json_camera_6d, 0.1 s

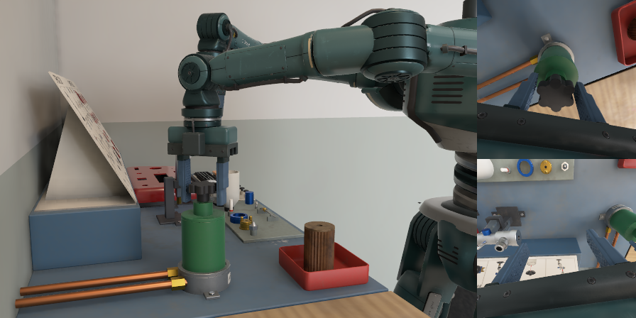R -72 -82 1008, -9 99 10, 48 13 -87, 89. L -60 64 777, 0 99 15, 93 5 -35, 56. Base. Camera 1216, 0 -99 -15
{"right": {"position": [-0.072, -0.082, 1.008], "rotation": [0.871, 0.030, 0.490, 0.483, 0.127, -0.866], "gripper": 0.089}, "left": {"position": [-0.060, 0.064, 0.777], "rotation": [0.357, -0.141, 0.924, 0.934, 0.049, -0.353], "gripper": 0.056}, "base": [0.000, 0.000, 0.000]}

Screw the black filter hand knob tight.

{"right": {"position": [-0.072, -0.082, 1.008], "rotation": [0.871, 0.031, 0.490, 0.483, 0.126, -0.867], "gripper": 0.089}, "left": {"position": [-0.060, 0.064, 0.777], "rotation": [-0.097, -0.148, 0.984, 0.995, -0.018, 0.095], "gripper": 0.056}, "base": [0.000, 0.000, 0.000]}
